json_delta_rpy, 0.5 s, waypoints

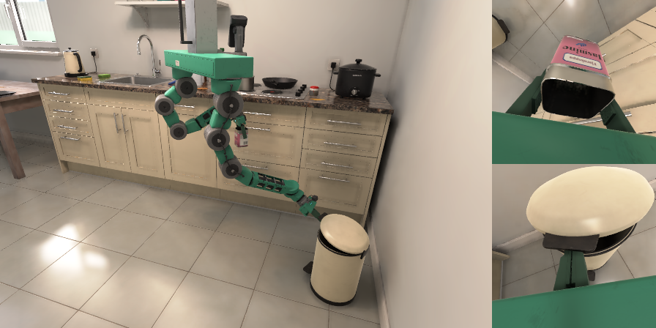R 425 -508 388, 39 -70 -59, -87 -49 0, 0. L 323 139 695, 25 -5 -97, 20 98 0, 73. Base. Camera -606 -1290 1271, 51 76 -41, 84 -55 2

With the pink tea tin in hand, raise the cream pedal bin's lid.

{"right": {"position": {"x": 13.9, "y": -57.9, "z": 104.8}, "rotation": {"roll": -0.2, "pitch": -0.1, "yaw": -0.1}}, "left": {"position": {"x": 0.3, "y": -1.4, "z": 0.7}, "grip": 0.60}, "base": {"forward": 0.0, "left": -0.1, "turn_left": 0.0}}
